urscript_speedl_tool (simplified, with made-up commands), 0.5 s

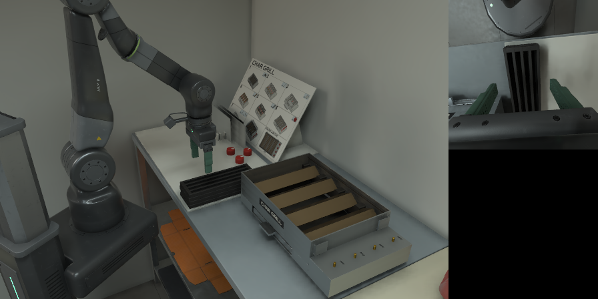R -79 604 1023, 0 100 0, -44 0 90, 89. Base. Camera 1603, -1 48 87, 100 2 0

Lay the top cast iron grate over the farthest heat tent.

speedl(in_tool([-0.075, 0.001, 0.073, 0.00, 0.00, 0.00]), a=5)
rq_move(48)
set_base([0.000, 0.000, 0.000])
